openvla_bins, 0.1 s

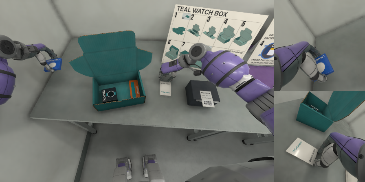R 161 -64 640, 2 50 87, -99 -13 9, 14, tips 15 26 124, 15 67 126, 6 43 74, -10 40 66. L -410 -135 550, 8 46 89, 22 86 -46, 65, tips 15 -6 124, 24 -85 126, 6 -86 125, -10 -43 56. Base. Head -6 60. Camera 1389, 0 -50 -87

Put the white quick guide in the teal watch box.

127 132 126 128 128 128 37 128 128 128 128 128 128 128 128 128 128 128 128 128 128 128 128 128 128 134 128 128 128 128 128 128 128 128 128 128 128 128 128 128 128 128 128
